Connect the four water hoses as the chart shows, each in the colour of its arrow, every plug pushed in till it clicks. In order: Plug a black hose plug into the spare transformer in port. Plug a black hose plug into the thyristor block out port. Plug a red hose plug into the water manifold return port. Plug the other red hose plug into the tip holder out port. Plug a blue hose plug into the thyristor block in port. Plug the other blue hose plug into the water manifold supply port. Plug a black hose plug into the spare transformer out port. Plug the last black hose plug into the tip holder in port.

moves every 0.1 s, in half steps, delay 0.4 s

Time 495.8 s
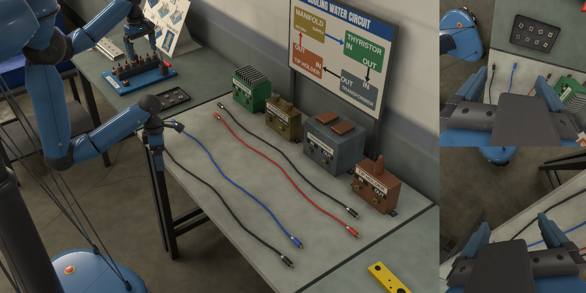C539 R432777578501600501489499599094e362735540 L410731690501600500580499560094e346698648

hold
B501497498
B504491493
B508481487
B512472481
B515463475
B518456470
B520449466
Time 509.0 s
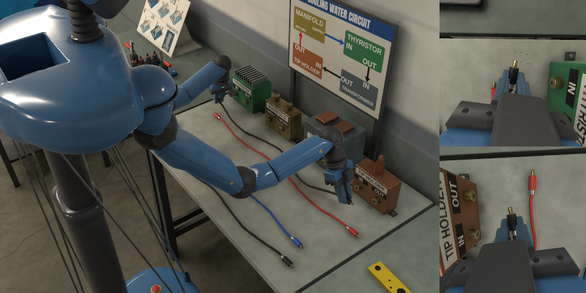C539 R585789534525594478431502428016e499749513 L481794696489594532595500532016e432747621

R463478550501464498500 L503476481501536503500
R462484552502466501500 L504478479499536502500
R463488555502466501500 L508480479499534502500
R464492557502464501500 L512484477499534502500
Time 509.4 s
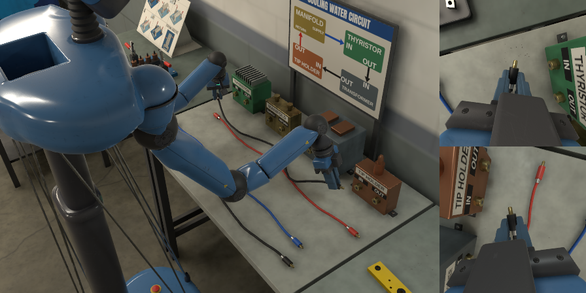C539 R577782544531594486453502412016e492752514 L482788693496594534600502506016e429751617

R465498559502464501500 L516488475502534501500
R465500559503466499500 L517492473502534501500
R465502559503466499500 L518498476499536502500
R468506558502464501500 L519504477499536502500
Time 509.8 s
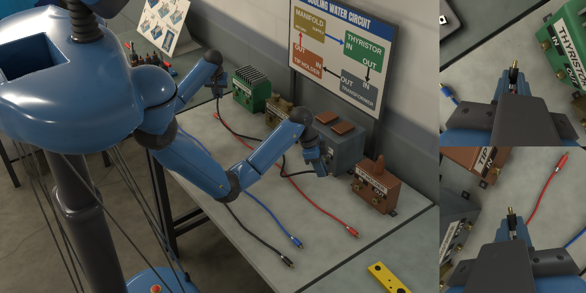C539 R568779556533594496479503402016e488754516 L483784688504594533598503478016e427753615

R470512559502464501500 L521510478502534501500
R470516559503466499500 L523514479502534501500
R470520559502466501500 L522516483500534500500
R473522558502464501500 L520518487500534500500
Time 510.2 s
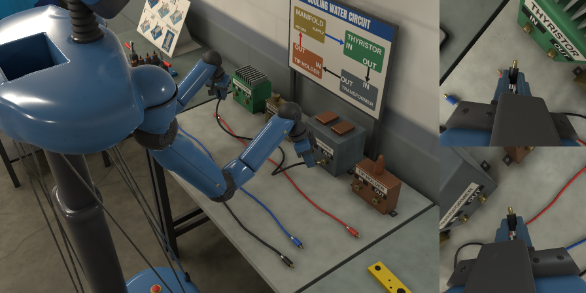C539 R561780569533594506506504400016e484755518 L488783682512594531588504453016e426755612

R476528556502464501500 L519520488502536501500
R480536554502466501500 L518524490502536501500
R484540547503470499500 L520528494500530500500
R494542536503480499500 L520532498500520500500
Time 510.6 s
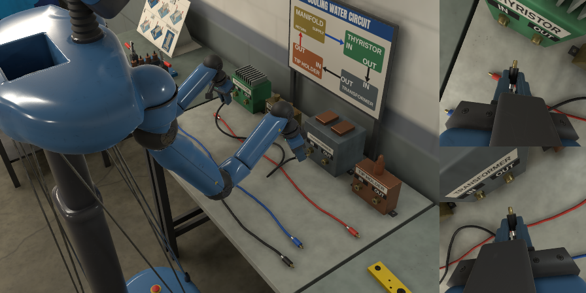C539 R554784582530594516533505406016e482755521 L493787678519594528572505431016e425756610

R498532522502490501500 L514526500500510500500
R499514509
R500502500
L498498499
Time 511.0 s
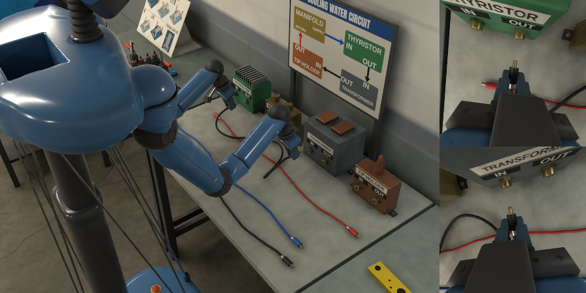C539 R551793593525594522552506415016e482754523 L497794677525594523555506417016e425755610

hold
hold
hold
hold
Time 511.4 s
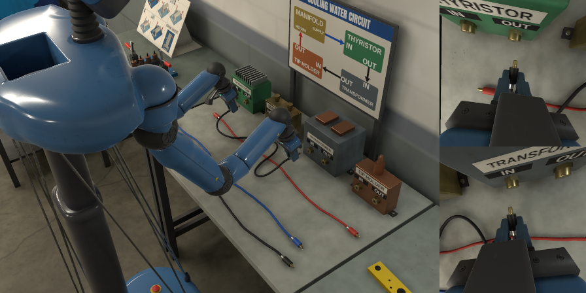C539 R551795594525594523554507416016e482754523 L498795677525594523554506416016e425755611

hold
hold
R508498498 L505498508
R520498498 L511498516
R527498503 L515498521
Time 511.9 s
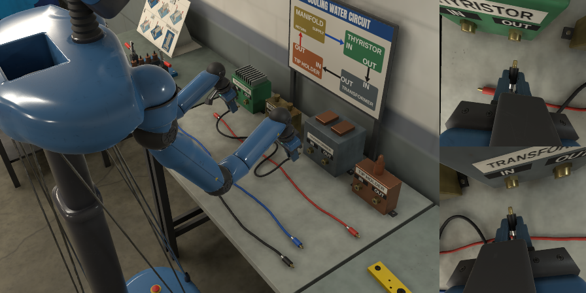C539 R551795594525594523553507416016e482754523 L498795677525594523554506416016e425755611

R529500507 L519498522
R527500510 L522498518
R523498512 L523498517
R520496513 L520498513
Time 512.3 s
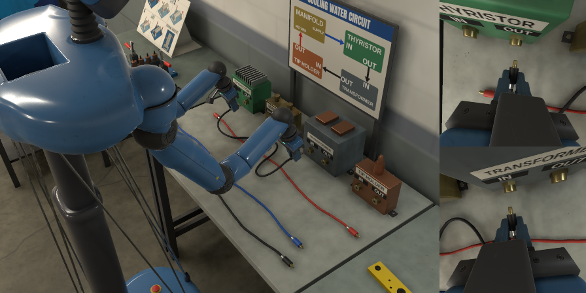C539 R555795594525594523553507416016e485752524 L500795680525594523554506416016e427753613

R515498510 L517498511
R512498507
L510498506
hold
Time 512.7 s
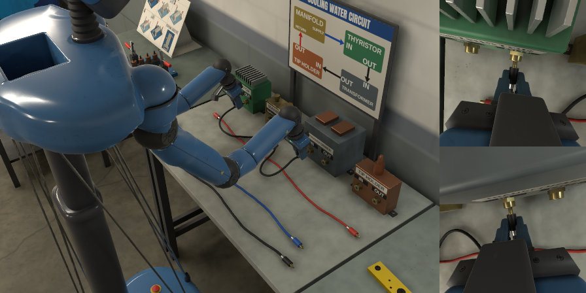C539 R560795596524594523553507416016e489749528 L504795684524594523554506416016e432750617

hold
R514500509 L514498509
R520500513 L520498513
R525500516 L525498516
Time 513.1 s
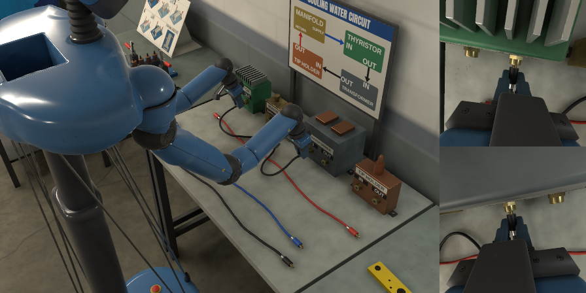C539 R561795597524594523554507416016e490748528 L505795684524594522554506416016e433749618

R529500518 L530498519
R527500517
hold
L522498514
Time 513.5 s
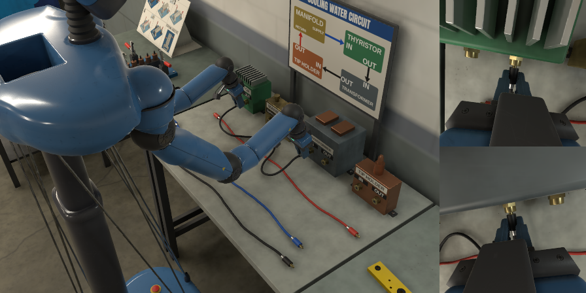C539 R562795597523595522554507416016e492746530 L505795684523595521554506416016e434747619

hold
L520498513
R508500505 L508498505
R498500499 L498498499
R495498497 L498498496
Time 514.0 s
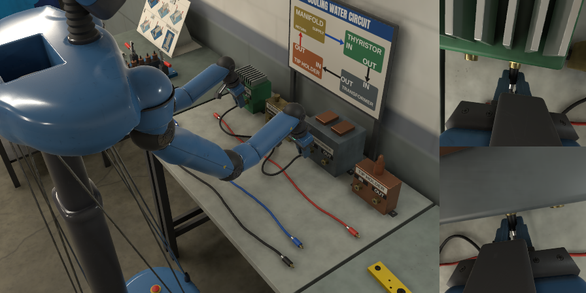C539 R562795598523595522554507416016e493745530 L506795685523595521554506416016e435746620

L498496496
hold
hold
R499498497501500498525 L499498497501502498525
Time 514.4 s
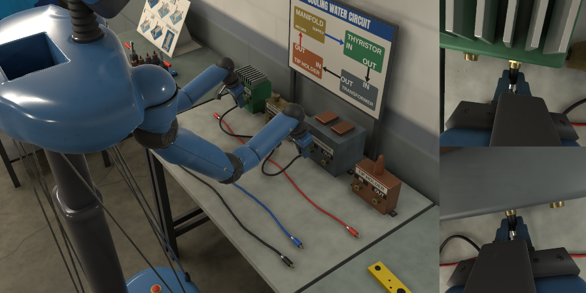C539 R562795598524594523554507416016e491748529 L506795685524594522554506416016e433749618

L501498498
R498498499500500500500 L501496498500500500500
R500498500
L500498500
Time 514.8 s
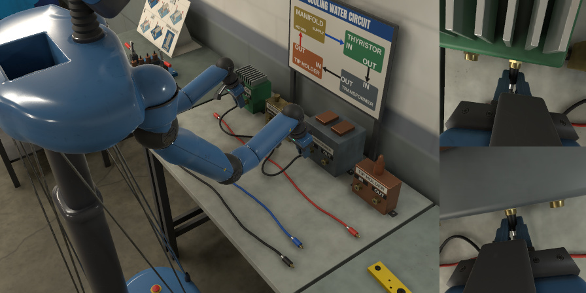C539 R562795598525594523554507416016e490748528 L506795685525594523554506416016e433749618

L502500501
R501498498 L500496500
R499492494 L497492498
R496478488500502500500 L490478494500498500500
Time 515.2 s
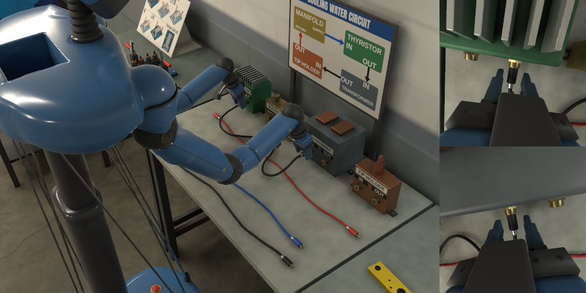C539 R562795597525594523554507416041e490747529 L506795685525594523554506416041e433748618

R493464477500506500500 L485466490500496500500
R498458458500518500500 L485468490500484500500
R503460443498528499500 L485474493498470499500
R507470436498532499500 L486480496498466499500
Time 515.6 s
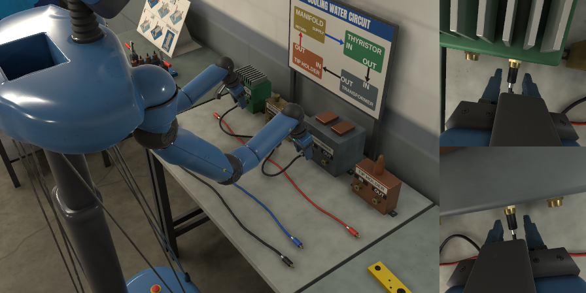C539 R562793596525594523553507416041e490748528 L506793684525594523554506416041e433749617

R510478435498534499500 L486484496500466500500
R514484433498536499500 L484486495500466500500
R517486432498536499500 L483486494499466497500
R517490432497536501500 L480486494498466499500
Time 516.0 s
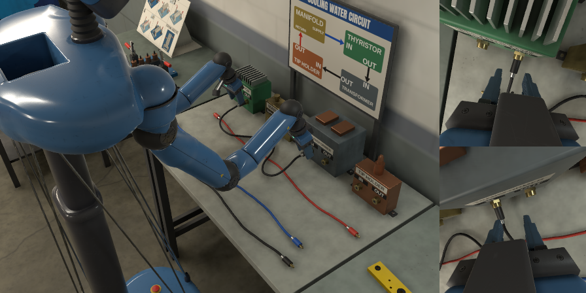C539 R562784585529594518537506407041e488751523 L502787683521594527569505428041e432750616

R517492432497534501500 L482488495498466499500
R519496432498534499500 L482488495500466500500
R520498435498534499500 L480490494500466500500
R521498433497534501500 L480492494499466497500
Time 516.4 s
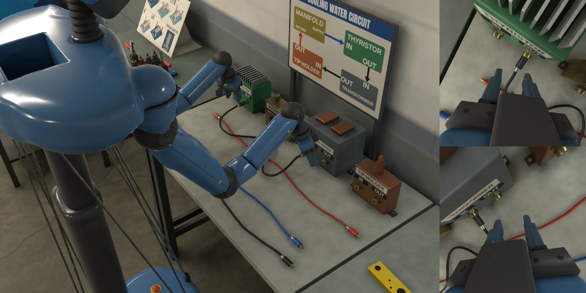C539 R566781570533594508510505401041e487754519 L498784682514594531586504448041e432751614

R523498434497534501500 L477494495499466497500
R523500434498536499500 L477496495500466500500
R523502434498536499500 L477498495500466500500
R523504434497534501500 L479498496501466498500
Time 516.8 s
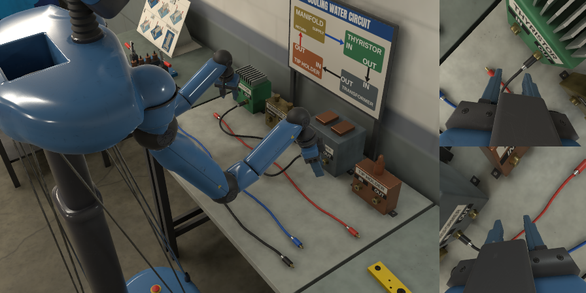C539 R571781553534594497480504402041e488754515 L493781681506594533597503476041e432751613

R523504437497534501500 L476500497501466498500
R523506437497534501500 L476504497498466499500
R523508437499534502500 L478508498498466499500
R523508437499534502500 L479510499501466498500
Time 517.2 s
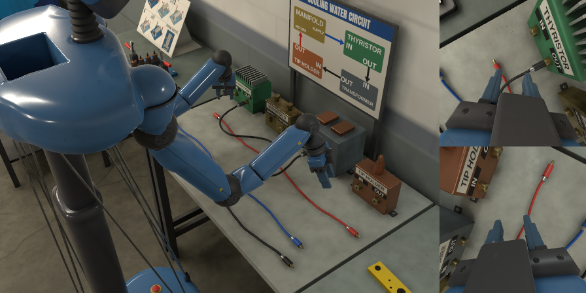C539 R575781540532594488458503410041e491754512 L489781680498594534600502499041e431752612

R525508438498534499500 L481512497501466498500
R527512439498536499500 L482514498500466500500
R527514439499534502500 L486516500500468500500
R526514448499526502500 L490518501501474498500
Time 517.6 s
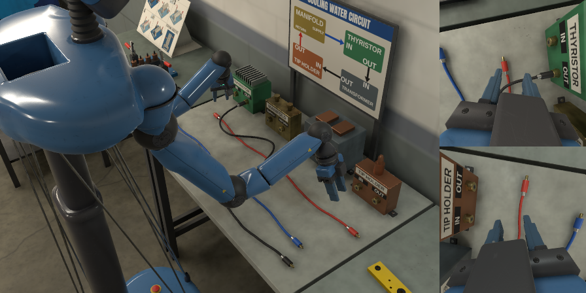C539 R581783526527594479435501424041e495752509 L484782679491594532597501526041e431752612

R520514461498518499500 L493518500500480500500
R511508479498510499500 L494512501500488500500
hold
hold
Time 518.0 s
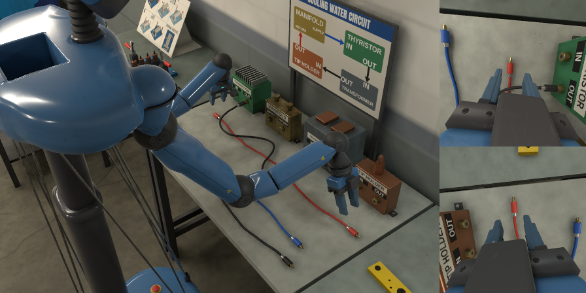C539 R587786513520594472418500442041e501749506 L481786679484594530588500548041e431752612

hold
hold
hold
R500518500 L501516498
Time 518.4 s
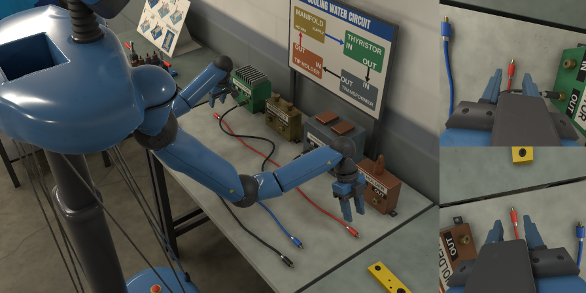C539 R588787510519594471416500446041e502749505 L480788679482594529585500553041e431752613

R500536500 L501534498
R500548500 L500546500
R500552500 L500550500
R500548500 L500548500
R500540500 L500540500
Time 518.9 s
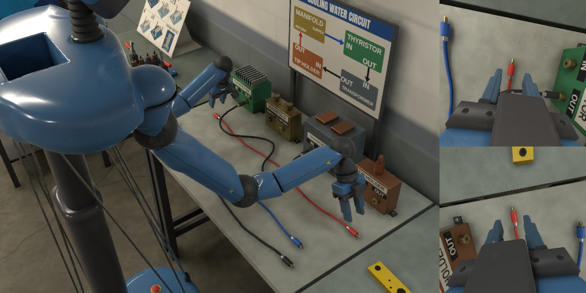C539 R588790510519594471416500446041e502749505 L480790679482594529585500553041e431752612

R500530500 L500530500
R500522500 L500522500
R500510500
L498502499
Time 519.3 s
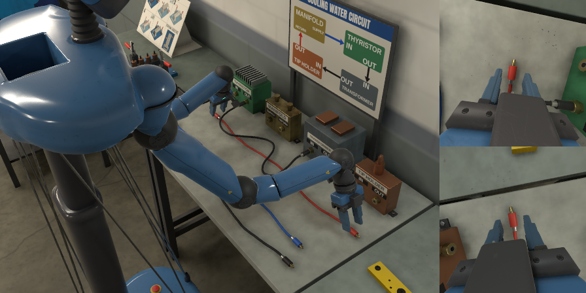C539 R588801510519594470416500446041e501750505 L481801679482594529585500553041e430753611

hold
L500500500
hold
hold
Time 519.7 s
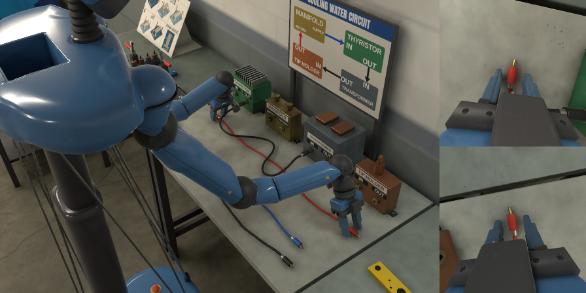C539 R588805510519594471416500446041e501750505 L481805679482594529585500553041e429753611

R500500500502500501460 L500498500500500500460
R500500500502500501460 L500498500500500500460
R499498497500500500460 L500500500500500500460
hold
R500500500 L498498499500500500464
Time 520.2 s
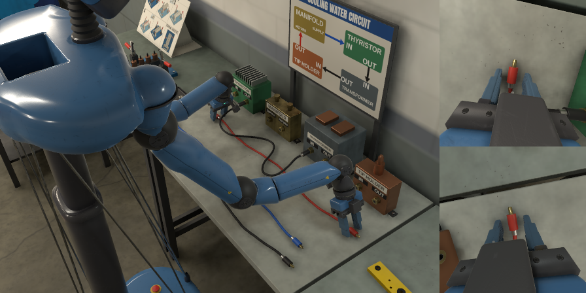C539 R588805510519594471416500446041e501750504 L481805679482594529585500553041e429753611

R499500502500500500471
L500500500
hold
R500486500 L501486498
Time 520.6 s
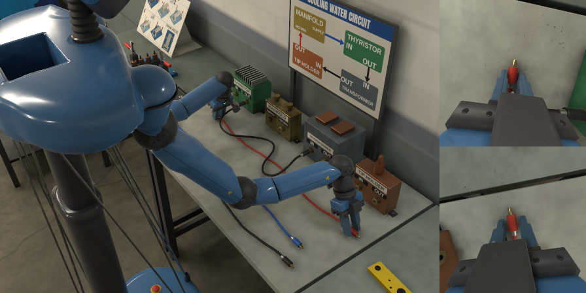C539 R588805510518594471416500446017e501750504 L481805679482594529585500553017e429753611

R500464500 L501464498
R502442501500498500500 L504440498500502500500
R505424503500494500500 L511418493500508500500
R507428504499484502500 L519418488502516501500
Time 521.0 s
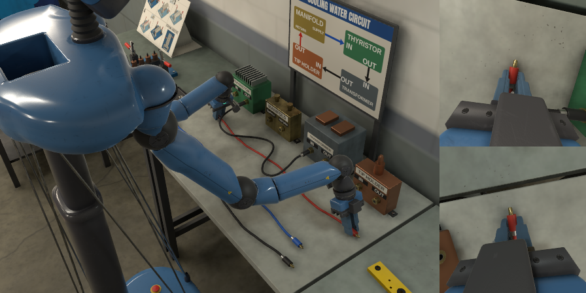C539 R588804510519594471416500446016e501750504 L481804679482594529585500553016e429753611

R507450504499474502500 L525432483502526501500
R507468504497468501500 L531448477503532499500
R504474505496466502500 L535458470503534499500
R503476507498466503500 L536468466503534499500
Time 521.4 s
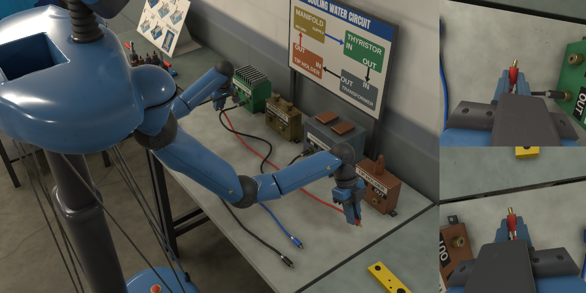C539 R590788511521594473421500438016e502749505 L484787677485594531590499544016e431752611

R505476508499466502500 L539476461504534498500
R506474509497466501500 L541482457504534498500
R506474509497466501500 L539486456503532499500
R506476513497466501500 L541490455503532499500
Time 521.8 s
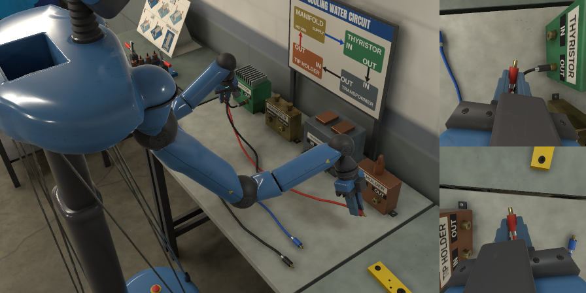C539 R591783512525594477438497422016e501749504 L491779671493593536597498523016e433752608

R506478516497466501500 L542494453502534497500
R505486518497466501500 L540500452502534497500
R503498521497466501500 L539502454502534497500
R503510521497466501500 L540504452502534497500
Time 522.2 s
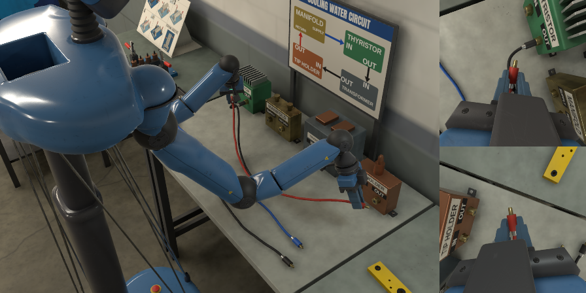C539 R592777515531594483463495407016e501749504 L501775660505592539600497493016e434754604

R503518518497464501500 L540508452502534497500
R503522514498464499500 L539512454502534497500
R502524511498466499500 L537514453502534497500
R501524510497466501500 L537516453502534497500
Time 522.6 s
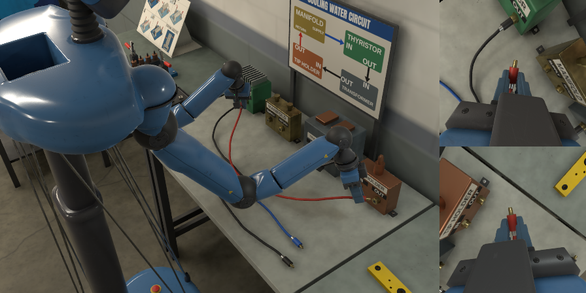C539 R593777519534593489486493401016e501750505 L509776651516591537595495471016e433755599

R501524510497466501500 L537520453501534498500
R502524508498466499500 L538524455499534497500
R502524508498466499500 L537528457500534496500
R502524508498466499500 L535532460500534496500
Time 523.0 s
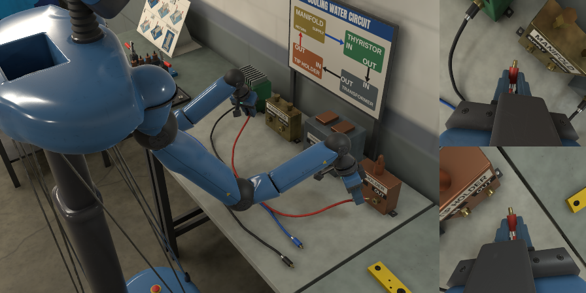C539 R594782522536593496513491401016e499751503 L518779640528590533584494446016e432756595

R503526507498466499500 L533538462500534496500
R503528507498472499500 L531542470500530496500
R505534508498480499500 L524544480499520497500
R503528507498490499500 L514534490498510499500
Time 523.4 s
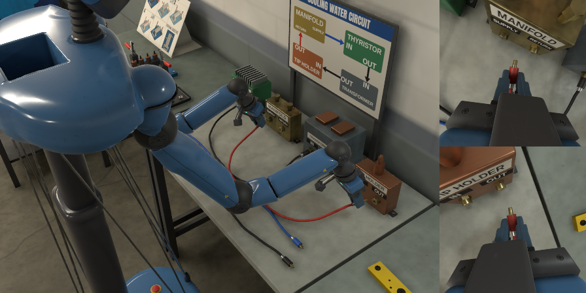C539 R594788524536593504539489409016e498752502 L526786631537589525567493426016e431757593

R501512503500496500500 L505514496
L501502498
hold
hold
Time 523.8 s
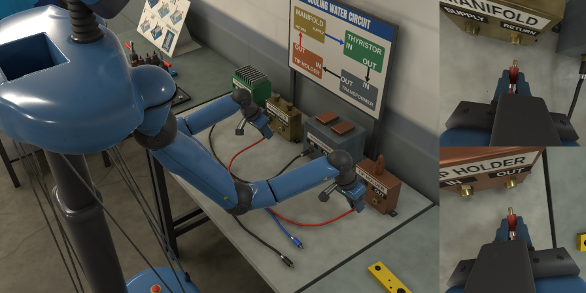C539 R595795525536593509553488416016e497752501 L532795626542589518554492416016e431757592

hold
R510498499 L502498508496502507500
R522498499 L505498518493502512500
R527498503 L510498521491500514500
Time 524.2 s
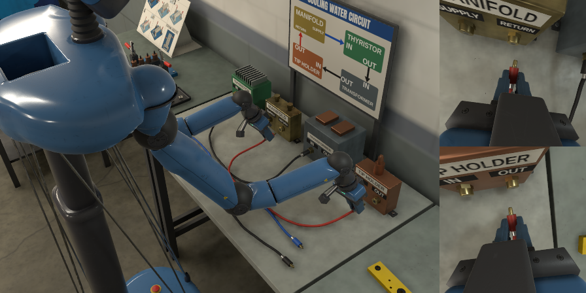C539 R595795525535593509554488416016e498752501 L532795626543589518554491416016e431757592

R527498505 L516498520493500512500
R525498509 L520498517496502507500
R526496512 L520498517
R520496513 L518498513499500502500
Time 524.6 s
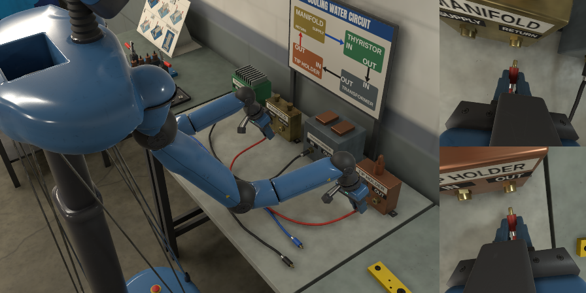C539 R599795525535593509553488416016e501750502 L533795629536592514554491416016e437754596

R514498511 L514498511
R514498509 L512498507
hold
hold
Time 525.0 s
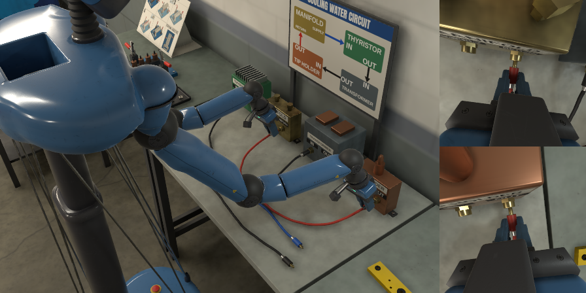C539 R604795528535593509554488416016e506746503 L537795632533594511553491416016e443749599

hold
R512498507 L514498509
R519498512 L520498513
R525498516 L525500516
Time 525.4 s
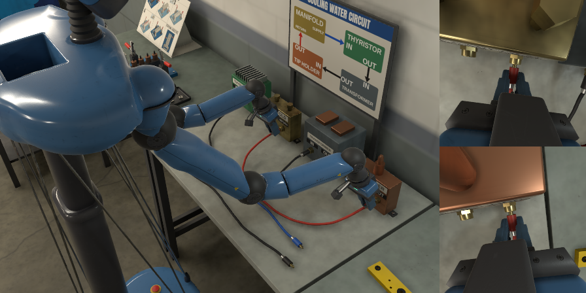C539 R605795528535593509554488416016e508745504 L538795632532594511553491416016e444748599

R530498516 L529500518
L529500518
R523500512502500494500
hold
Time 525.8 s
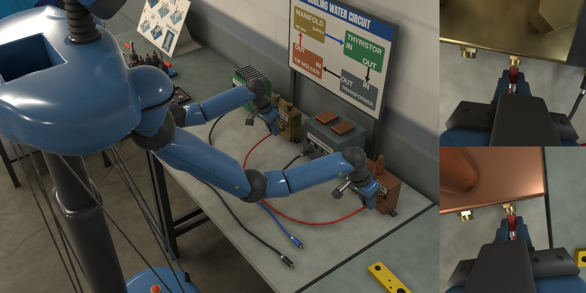C539 R606795528533594508553488416016e510743505 L538795633531595510553492416016e447746600

hold
R508498503 L508498505
R498498496 L497498498
R495498497 L495498497
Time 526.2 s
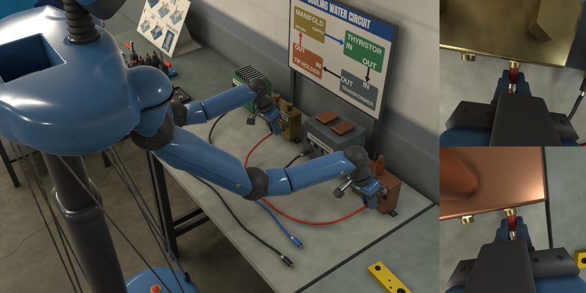C539 R606795529534594508554488416016e511742505 L539795633531595510553491416016e448745601

R497498498
hold
hold
R498498499500500500525 L498498499501500498525
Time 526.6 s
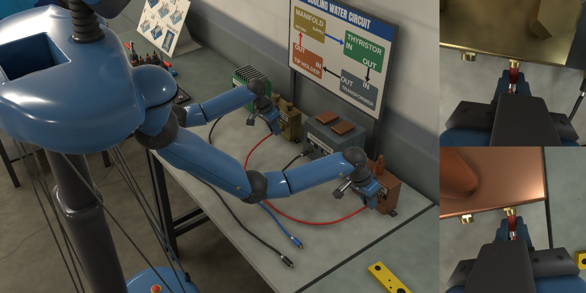C539 R606795529535593509553488416016e508745504 L539795633532594511553491416016e445748600

R498498499 L498498499
R500498500 L498498499
L500498500
R500498500
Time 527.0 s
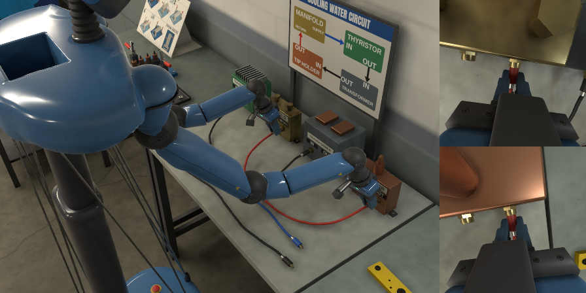C539 R606795529536593509553488416016e508745504 L539795633533594511553491416016e445748600

L502498501
R500496500 L499496502
R496492500 L494492501500498500500
R486478496500502500500 L484480499
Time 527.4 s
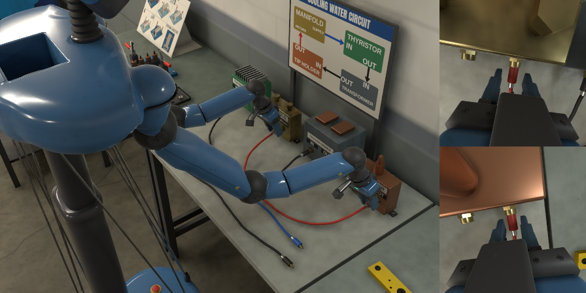C539 R606795529536593509553488416041e508744504 L539795633533594511553491416041e445748600

R477466492500506500500 L472466499500494500500
R466464486503518499500 L449460506502484501500
R458466480504528500500 L429460514502472501500
R455472478505534503500 L422468519500466500500
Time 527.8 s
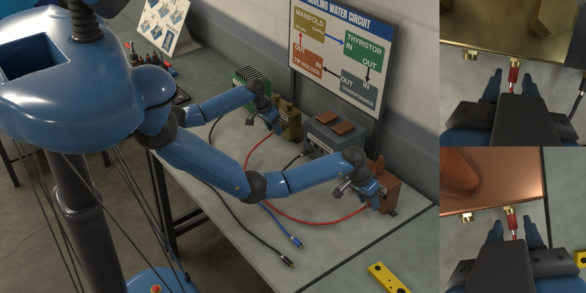C539 R605793529536593509553488416041e507745504 L538793633533594512554491416041e444749599

R456478479505536503500 L420478522499464502500
R456484479504536500500 L420486525501464503500
R456488479504534500500 L420488525502464501500
R456490477504534500500 L418490524502464501500
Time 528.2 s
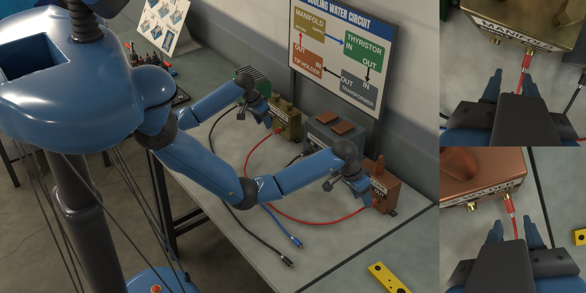C539 R597785525536593505536491407041e500750503 L524784636531593518568492428041e435754598

R456490477504534500500 L419494527501464503500
R453494477504536500500 L418496529501464503500
R453496480506536499500 L418498529502464501500
R455496478506534499500 L420500530503464499500
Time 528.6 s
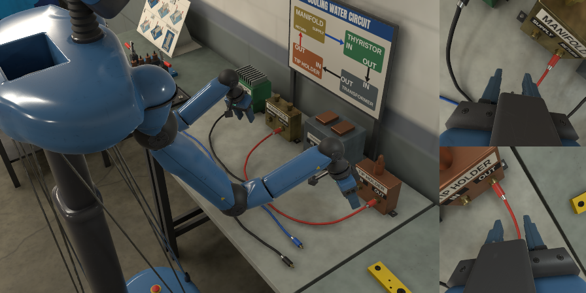C539 R587782520537593498510494401041e493755501 L506781641524593526586492449041e426759596

R453498477504534500500 L421500528501464498500
R453500477504534498500 L422500529501464498500
R453500480504534498500 L421502531503466499500
R453502480504534498500 L421504531503466499500
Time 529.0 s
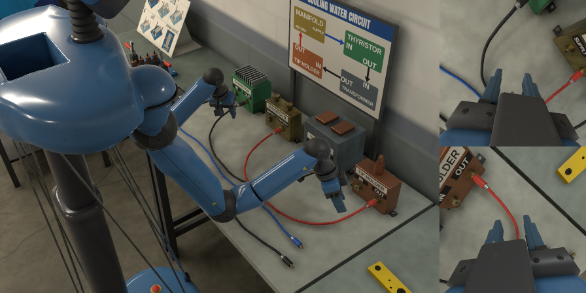C539 R575781514536593492479499402041e485759500 L486781649515593533597492478041e417762594

R455504478504534498500 L423504532501464498500
R452504479504536498500 L422506533501464498500
R453504480505536496500 L422508533502466501500
R455506481503534495500 L424508535501466503500
